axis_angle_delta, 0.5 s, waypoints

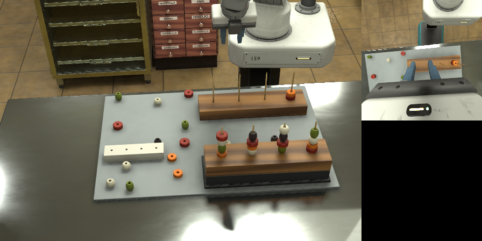R 403 -129 1142, -37 -3 -93, -9 100 0, 33. Camera 1651 -162 1930, -75 -7 -65, -6 100 -4

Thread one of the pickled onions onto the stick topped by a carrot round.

position: 0.1 -16.2 -12.3; rotation: -0.89 -0.06 0.45 0.4
